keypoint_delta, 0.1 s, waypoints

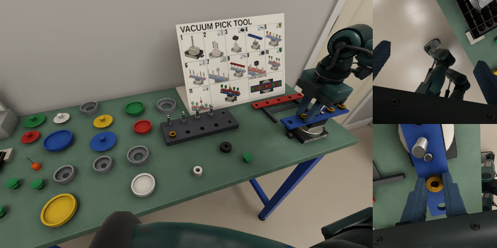R 349 361 397, 0 100 0, 32 0 -95, 21. L -524 235 -18, -1 100 1, 46 0 89, 110. Base. Head -18 45. Camera 452, 0 71 71, 100 0 0

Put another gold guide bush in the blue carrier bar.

R501500499494500515502501490 L500500501501501499500500499 B500500500 E500500
